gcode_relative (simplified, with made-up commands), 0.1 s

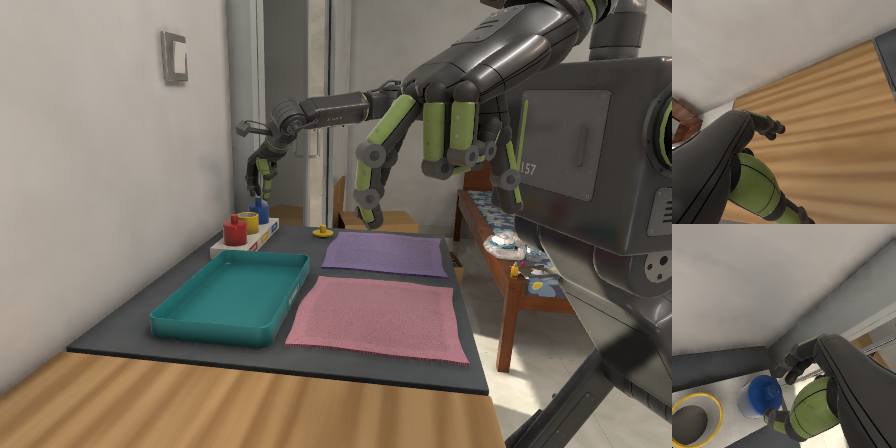R 451 -572 102, 1 -3 -100, 34 -94 3, 35, tips 15 21 125, 24 71 125, 6 72 125, -10 41 59, -22 40 54. L 422 252 268, 0 0 -100, -100 0 0, 96, tips 15 12 123, 24 -105 124, 6 -106 125, -10 -40 66, -21 -39 60. Base. Camera 596 547 346, -28 -92 -28, -96 29 2

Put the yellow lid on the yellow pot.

T1 G91 G1 X-16.8 Y8.2 Z2.5 A0.3 B0.5 C0.0 S34.7
T1 M100 (thumb) 0.0 1.0 0.1
